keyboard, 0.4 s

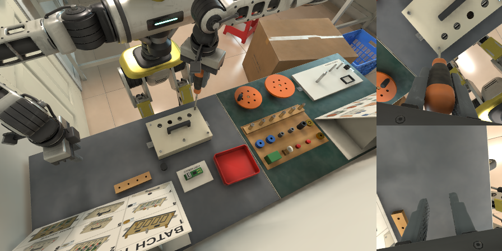R -308 538 191, 0 100 0, -40 0 92, 30. L 54 442 401, 0 100 0, -88 0 48, 29. Base. Camera 1451, 4 88 48, 100 -5 0

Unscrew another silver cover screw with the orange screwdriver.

L> d1 s1 e51 x27
